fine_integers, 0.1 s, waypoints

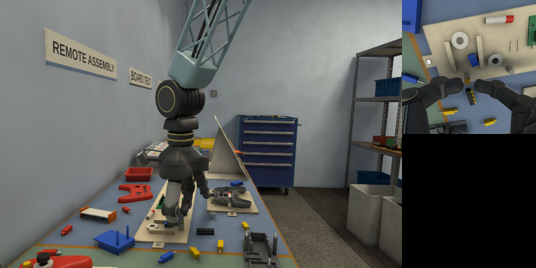R 660 -238 837, -3 -4 -100, -50 -87 6, 16, tips 0 -21 158, 30 125 156, 0 18 160, -30 124 158. Camera 775 347 1103, -26 -96 -11, -97 26 3
66010,-23763,83677,29849,-7976,-307,1602,0,-2116,15774,3034,12497,15639,0,1816,15969,-3035,12358,15807

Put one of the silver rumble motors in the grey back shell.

66006,-23652,82310,29891,-7939,-255,1526,0,-2097,15778,3034,12486,15651,0,1847,15985,-3034,12605,15621
